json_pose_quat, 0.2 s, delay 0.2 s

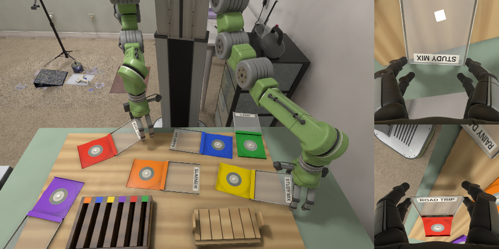R 409 -84 58, 3 -3 -100, 80 60 0, 106, tips 18 -63 148, 18 59 148, -18 65 146, -18 -64 147. L 589 496 55, 3 18 -98, -99 13 0, 113, tips 18 63 147, 18 -65 146, -18 -57 148, -18 55 148. Base. Camera 906 152 662, -66 -6 -75, -14 99 4
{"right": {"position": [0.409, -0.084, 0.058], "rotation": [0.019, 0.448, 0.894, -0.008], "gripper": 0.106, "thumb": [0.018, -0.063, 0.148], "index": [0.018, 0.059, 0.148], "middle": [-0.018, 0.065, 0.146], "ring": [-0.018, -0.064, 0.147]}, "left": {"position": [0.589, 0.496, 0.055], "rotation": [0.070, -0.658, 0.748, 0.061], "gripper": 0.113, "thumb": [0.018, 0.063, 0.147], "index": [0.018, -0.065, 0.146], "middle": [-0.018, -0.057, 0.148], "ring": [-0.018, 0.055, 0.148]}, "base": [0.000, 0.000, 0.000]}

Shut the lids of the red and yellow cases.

{"right": {"position": [0.438, -0.122, 0.115], "rotation": [0.082, 0.447, 0.890, -0.039], "index": [0.018, 0.059, 0.149], "middle": [-0.018, 0.057, 0.148], "ring": [-0.018, -0.056, 0.148]}, "left": {"position": [0.585, 0.462, 0.108], "rotation": [0.119, -0.651, 0.742, 0.106], "gripper": 0.098, "thumb": [0.018, 0.062, 0.148], "index": [0.018, -0.061, 0.147], "ring": [-0.018, 0.057, 0.147]}}
